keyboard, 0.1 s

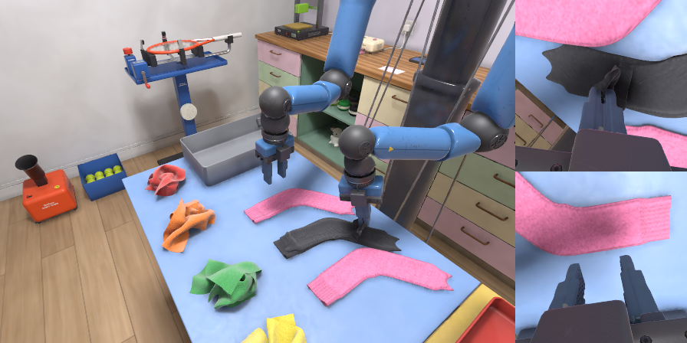R 33 506 627, 0 100 0, -83 0 -56, 40. L 256 548 494, 23 96 -12, -87 26 42, 2. Base. Camera 607, -2 62 79, 100 3 0

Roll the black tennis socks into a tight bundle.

L> a3 f5 w1 l1 x2
